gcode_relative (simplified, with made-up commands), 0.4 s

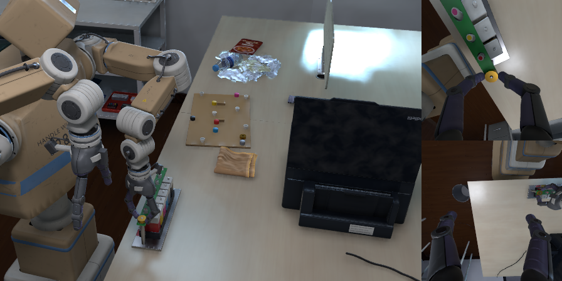R 280 -249 385, 0 0 -100, 0 100 0, 126, tips 0 -74 146, 0 74 147. L 275 17 112, 0 0 -100, 95 -32 0, 23, tips 0 20 146, 0 -20 147. Base. Camera 714 -1018 1094, -19 82 -55, 97 25 2

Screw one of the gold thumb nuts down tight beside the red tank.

T2 G91 G1 X0.1 Y-0.5 Z-0.2 A0.1 B0.1 C-6.6 S3.6
T2 M100 (thumb) 0.0 -25.9 -13.7
T2 M100 (index) 0.0 36.9 -22.1
